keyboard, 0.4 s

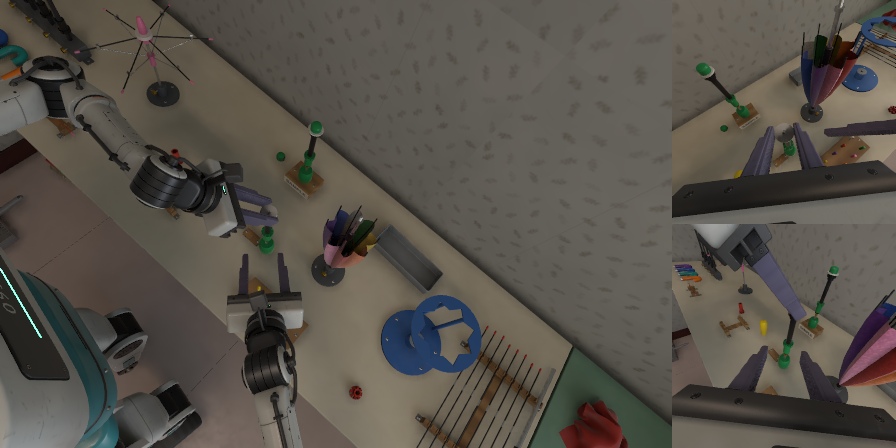R -6 753 232, -8 55 83, 100 0 10, 60. L -6 706 324, 60 77 23, 35 0 -94, 35. Base. Camera 935, 18 90 39, 98 -19 0

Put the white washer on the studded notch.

L> z21
